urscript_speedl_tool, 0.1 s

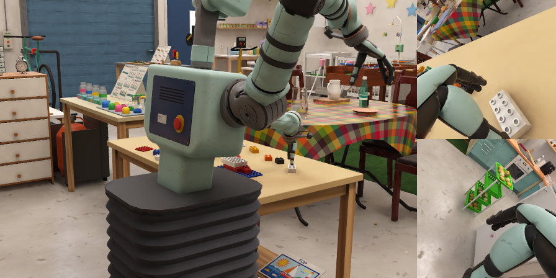R 431 129 1344, 0 100 0, 99 0 15, 81, tips 13 -10 103, 18 89 104, 3 90 105. L 341 517 2003, 1 100 0, -13 0 -99, 81, tips 13 10 103, 18 -89 104, 4 -89 106. Base. Camera 563, 0 21 98, 100 0 0

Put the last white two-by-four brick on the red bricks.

speedl(in_tool([0.000, 0.000, 0.000, 0.00, 0.00, 0.00]), a=5) # right
rq_move(0) # right
set_thumb([0.000, 0.000, 0.000]) # right
set_index([0.000, 0.000, 0.000]) # right
set_middle([0.000, 0.000, 0.000]) # right
speedl(in_tool([0.010, 0.004, 0.057, -0.02, -0.09, 0.00]), a=5) # left
rq_move(10) # left
set_thumb([-0.004, -0.106, 0.015]) # left
set_index([0.000, 0.047, 0.009]) # left
set_middle([0.000, 0.051, 0.000]) # left
set_base([0.000, 0.000, 0.00])
